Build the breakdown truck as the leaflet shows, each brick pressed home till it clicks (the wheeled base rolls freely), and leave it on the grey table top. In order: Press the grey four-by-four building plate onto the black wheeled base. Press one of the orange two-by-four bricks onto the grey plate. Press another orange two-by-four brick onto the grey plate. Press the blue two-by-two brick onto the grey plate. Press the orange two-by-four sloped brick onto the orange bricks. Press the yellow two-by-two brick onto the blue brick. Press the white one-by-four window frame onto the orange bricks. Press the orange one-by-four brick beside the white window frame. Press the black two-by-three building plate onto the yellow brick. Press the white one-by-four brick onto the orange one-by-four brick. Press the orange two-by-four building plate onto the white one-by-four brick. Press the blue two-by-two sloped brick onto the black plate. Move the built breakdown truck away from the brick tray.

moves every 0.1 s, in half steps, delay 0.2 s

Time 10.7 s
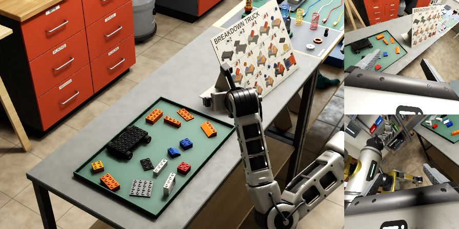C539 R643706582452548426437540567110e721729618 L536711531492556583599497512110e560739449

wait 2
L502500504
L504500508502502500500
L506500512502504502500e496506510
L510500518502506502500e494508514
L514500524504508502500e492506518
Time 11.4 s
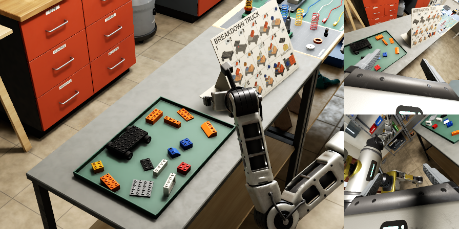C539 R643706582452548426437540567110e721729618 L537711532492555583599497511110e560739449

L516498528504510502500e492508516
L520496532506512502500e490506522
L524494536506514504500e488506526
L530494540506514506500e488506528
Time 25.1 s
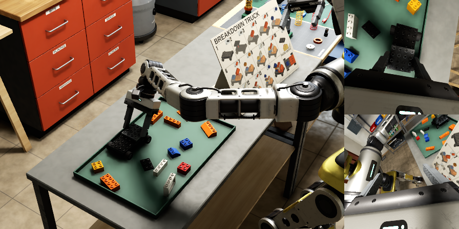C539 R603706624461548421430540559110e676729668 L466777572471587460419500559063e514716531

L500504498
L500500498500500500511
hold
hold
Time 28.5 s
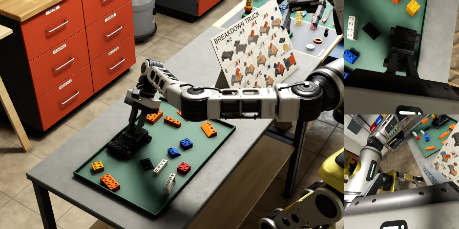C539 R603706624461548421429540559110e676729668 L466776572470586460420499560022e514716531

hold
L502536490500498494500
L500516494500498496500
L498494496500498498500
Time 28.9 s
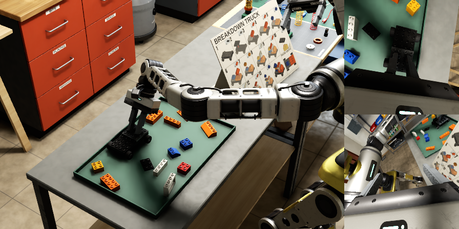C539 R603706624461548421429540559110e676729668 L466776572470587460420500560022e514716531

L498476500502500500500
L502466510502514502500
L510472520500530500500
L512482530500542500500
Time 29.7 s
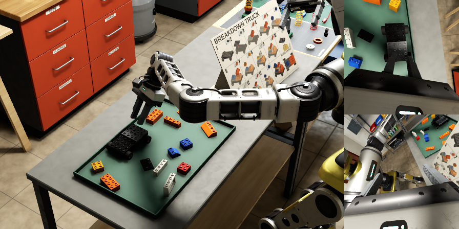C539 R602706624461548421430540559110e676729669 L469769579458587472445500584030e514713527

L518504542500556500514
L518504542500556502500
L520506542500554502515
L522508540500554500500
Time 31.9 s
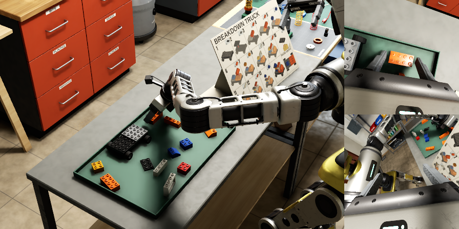C539 R602706624461548421430540559110e676729669 L481783603457586528554499584078e515716519

hold
L500500500500500500472
hold
hold
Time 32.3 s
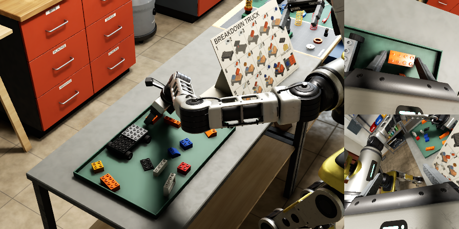C539 R602706624461548421430540559110e676729669 L481785603457586528554500584078e515717519

hold
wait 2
L494474492500492500500
L488448482500482500500
L480442466500466500500
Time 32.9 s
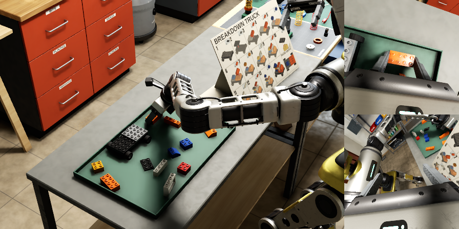C539 R602706624461548421430540559110e676729669 L481784603457586528554500584063e515717519

L469450452500450500500
L465462444500442500500
L465474444498440500500
L465482444498442500500
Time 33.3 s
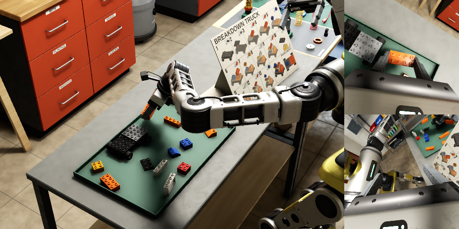C539 R602706624461548421430540559110e676729669 L476772595451586514526499596063e515714517

L467484444500442500500e496490506
L469488442500442500500e498490510
L469492442498442500500
L469498444498442500500
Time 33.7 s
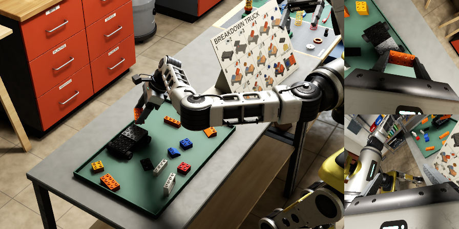C539 R602706624461548421430540559110e676729669 L468768582450586491482499598063e515712518

L471500444500442500500
L473504444500442500500
L475510448498446500500
L480522460498456502500
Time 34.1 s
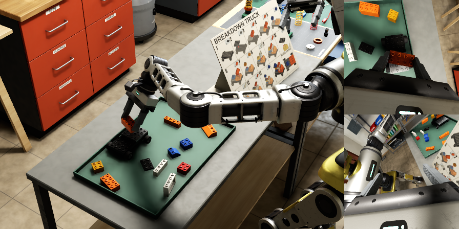C539 R602706624461548421430540559110e676729668 L462768570459586470441500581063e514712521

L484530470500468502500
L492526484500484500500
L498516496
L500508500500500500500
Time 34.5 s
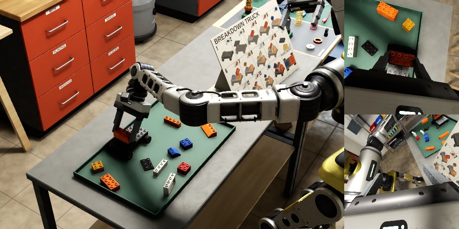C539 R602706624461548421430540559110e676729668 L458773561470586458419500559063e514714525

L500506500
hold
hold
hold
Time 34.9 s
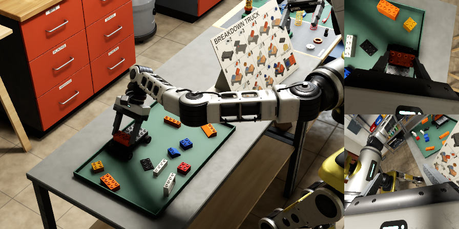C539 R602706624461548421430540559110e676729668 L458775561470586458419500559063e514715525

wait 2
L502502504
L506504508502502500500
L506504508
hold
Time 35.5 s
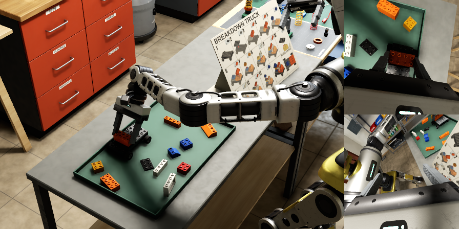C539 R602706624461548421430540559110e676729668 L458775562470586458419500559063e514715525

L502500502
L502500502
L500502502
L500506500
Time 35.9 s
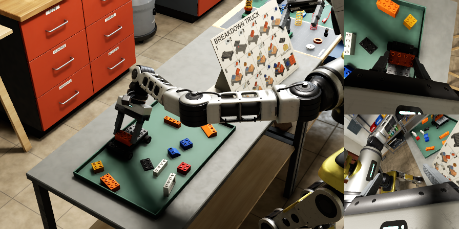C539 R602706624461548421430540559110e676729668 L459775563470586459420500560063e514716525

L500514498
L502518496500500498500
L502526494
L502534492
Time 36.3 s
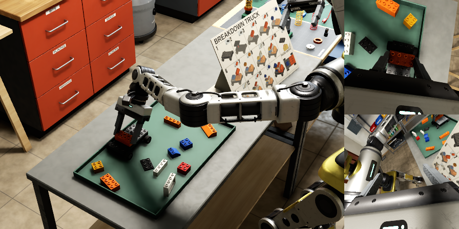C539 R603706624461548421430540559110e676729668 L459776563469586459420499560063e514716526

L502534492498500494500
hold
hold
hold
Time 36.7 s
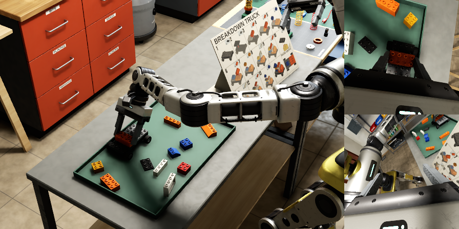C539 R603706624461548421429540559110e677729668 L459777563469586459420499560063e514716526

hold
L502522494500500496500
L502514496
L500508496500500498500
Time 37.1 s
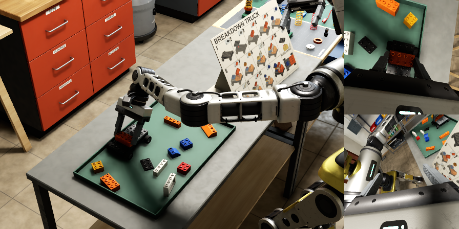C539 R603706624461548421429540559110e677729668 L459777563469586459420499560063e514717526

L498502498500500500511
L500500500
L500494500
L500474500
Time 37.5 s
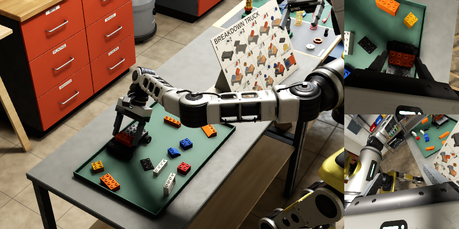C539 R602706624461548421430540559110e676729668 L459777563469586459420499560074e514716526

L500450498
L498430492
Re500500500 L496422480500504500500e502466478
L489444452500510500500
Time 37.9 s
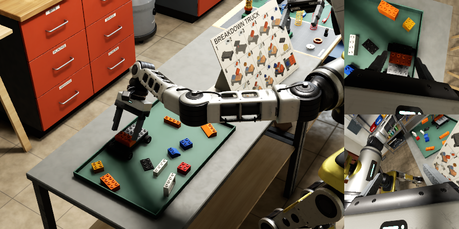C539 R602706624461548421430540559110e676729668 L459769563469586459420499560074e514714525

L481474422498514500500
L477504408498514498500
L477520408500516498500
L479532410500516500500
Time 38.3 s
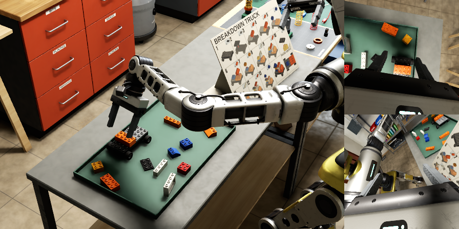C539 R602706624461548421430540559110e676729669 L456759550466586461425500566074e515710514

L481540414500516502500
L481546420500514500500
L483548426500512500500
L487548446500510500500
